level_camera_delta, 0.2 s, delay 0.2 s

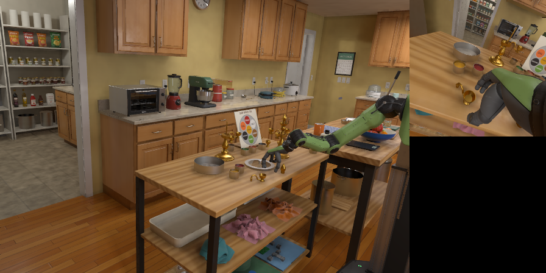R 381 558 1495, -18 97 -15, -65 0 76, 59, tips 15 10 124, 24 84 125, 7 84 125, -10 40 66. Base. Camera 640, 1 26 97, 100 -5 0

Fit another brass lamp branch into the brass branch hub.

R486507504501498499501t500500500i500500500r500500500 B500500500
